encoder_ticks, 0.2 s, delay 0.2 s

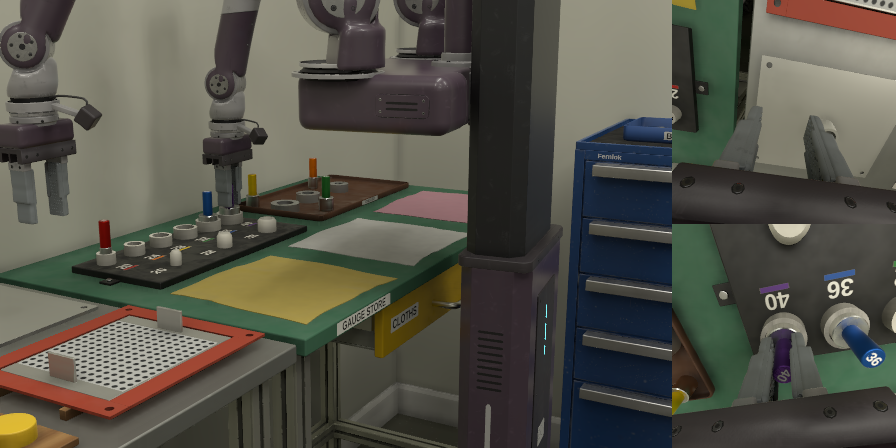R joints -9 48 33 85 -1 14 17, 439 -127 897, 1 -1 -100, 11 99 0, 18. L joints 33 39 25 89 0 28 -39, 409 411 989, -1 -1 -100, 11 99 -1, 44. Torso joints 852. Base. Camera -466 1356 1262, 40 -88 -23, -91 -41 -1
1941,2589,2421,3019,2031,2206,2244,18,2420,2492,2329,3056,2054,2369,1599,44,852,0,0,2048

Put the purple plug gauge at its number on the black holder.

1941,2598,2421,3012,2032,2204,2244,0,2419,2494,2328,3054,2053,2370,1600,44,852,0,0,2048
